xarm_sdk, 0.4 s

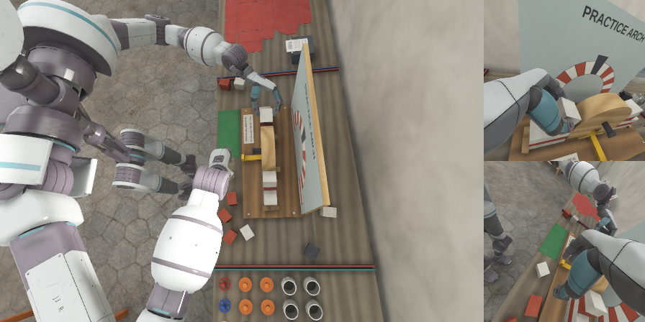R 401 -113 223, 3 -10 -99, 6 99 -10, 75, tips 21 10 153, 30 105 155, 5 106 155. L 574 155 179, 1 -74 -67, -100 -1 0, 49, tips 21 -22 153, 30 -91 155, 5 -91 155. Base. Camera 557 -330 1024, -10 30 -95, 99 -2 -11
right.set_servo_cartesian([400.9, -113.2, 222.8, -174.5, 1.8, 176.9])
right.set_gripper_position(534)
right.move_thumb(21.0, 10.2, 153.4)
right.move_index(29.8, 105.1, 155.0)
right.move_middle(5.4, 105.6, 154.5)
left.set_servo_cartesian([574.1, 155.3, 178.7, -179.8, -47.6, -89.6])
left.set_gripper_position(347)
left.move_thumb(21.2, -22.1, 153.1)
left.move_index(29.8, -90.8, 154.8)
left.move_middle(5.5, -91.3, 154.7)
base.move(0.0, 0.0, 0.0)

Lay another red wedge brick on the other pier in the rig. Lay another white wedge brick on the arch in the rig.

right.set_servo_cartesian([383.6, -195.0, 163.8, -177.2, -6.9, 199.8])
right.set_gripper_position(535)
right.move_thumb(20.9, 10.3, 153.4)
right.move_index(29.8, 105.3, 155.0)
right.move_middle(5.4, 106.1, 154.5)
left.set_servo_cartesian([575.0, 152.2, 172.8, -179.7, -47.7, -89.7])
left.set_gripper_position(239)
left.move_thumb(23.1, -41.9, 149.3)
left.move_index(29.7, -78.5, 152.6)
left.move_middle(5.7, -83.9, 152.8)
base.move(0.2, 0.1, 0.0)
